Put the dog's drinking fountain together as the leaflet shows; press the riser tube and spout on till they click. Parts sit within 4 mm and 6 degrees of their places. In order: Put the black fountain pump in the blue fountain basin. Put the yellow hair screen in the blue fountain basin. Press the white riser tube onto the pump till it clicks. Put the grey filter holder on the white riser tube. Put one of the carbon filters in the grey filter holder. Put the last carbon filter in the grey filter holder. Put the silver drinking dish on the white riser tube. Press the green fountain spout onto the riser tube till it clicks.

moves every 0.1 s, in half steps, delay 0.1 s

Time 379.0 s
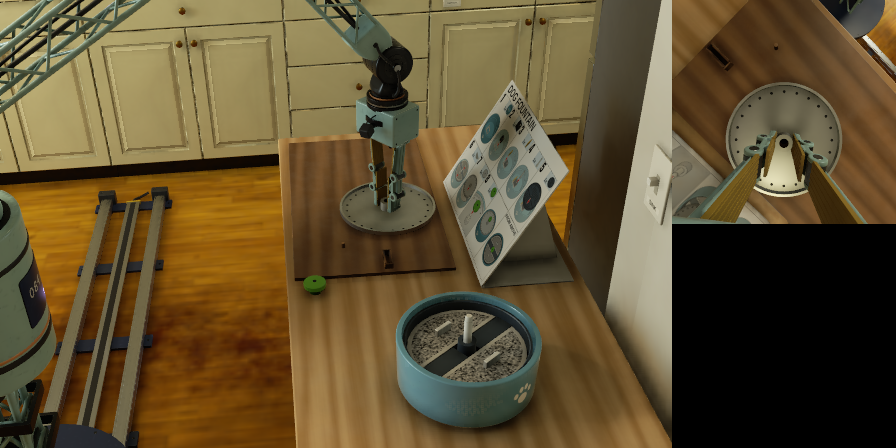C533 R522753669500600499433500574030e444586641

R514446433
R520450414
R520456404
R521466400
R520468398
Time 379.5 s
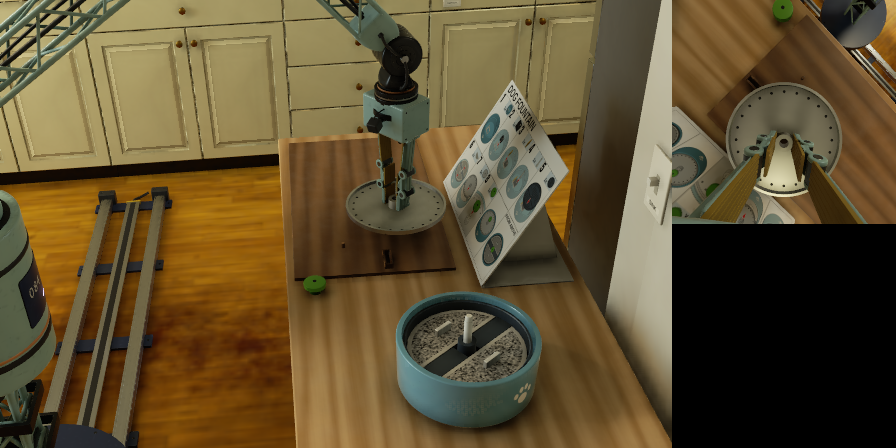C533 R527740648500600501433499574030e442577628

R520472398498500499500
R520470400
R520470400
R520470398
R520472398
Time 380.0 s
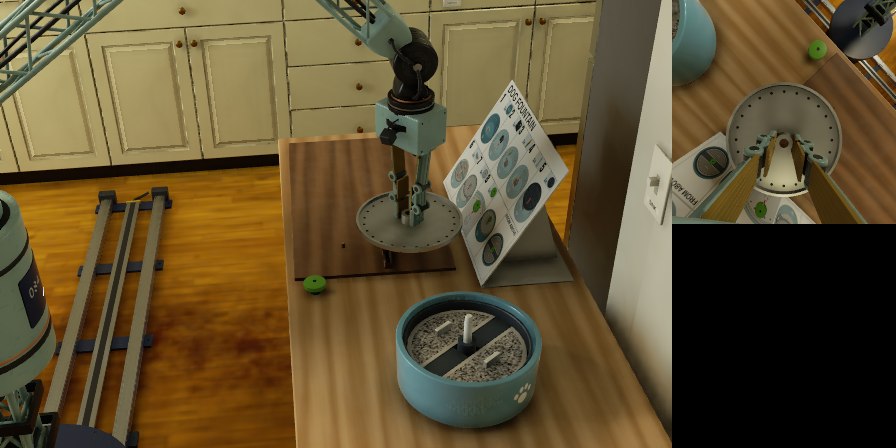C533 R532732620500600501433499574030e442572610

R520470398
R522470398
R521470400
R522470398
R520470398
